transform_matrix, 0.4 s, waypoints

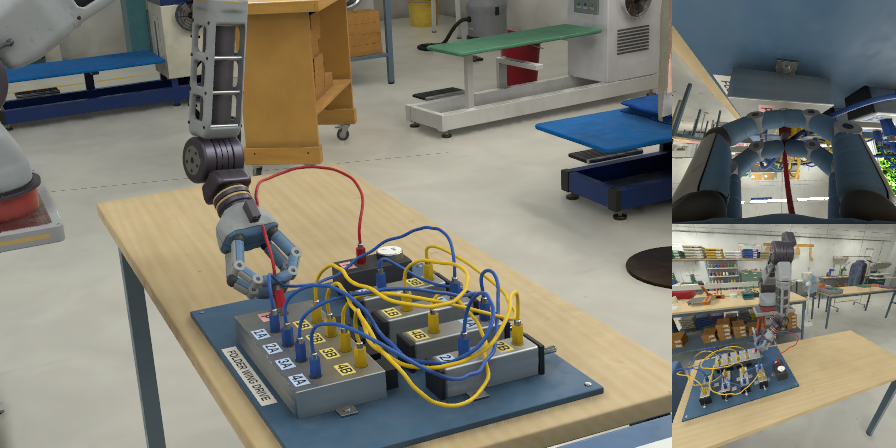R 561 -179 70, 11 -73 -67, 98 18 -3, 0, tips 18 -4 131, 18 4 132, -18 8 130, -18 -8 130. Base. Camera 151 -1615 661, 32 89 -31, 93 -36 -7
matrix: -0.143 0.984 0.109 0.561 0.660 0.177 -0.730 -0.179 -0.738 -0.033 -0.674 0.070; gripper: 0.000; thumb: 0.018 -0.004 0.131; index: 0.018 0.004 0.132; middle: -0.018 0.008 0.130; ring: -0.018 -0.008 0.130
base: 0.000 0.000 0.000

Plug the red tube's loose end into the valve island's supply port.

matrix: -0.163 0.983 0.088 0.561 0.830 0.184 -0.527 -0.189 -0.534 -0.013 -0.845 0.058; thumb: 0.018 0.020 0.108; index: 0.018 -0.032 0.094; middle: -0.018 -0.027 0.097; ring: -0.018 0.027 0.097
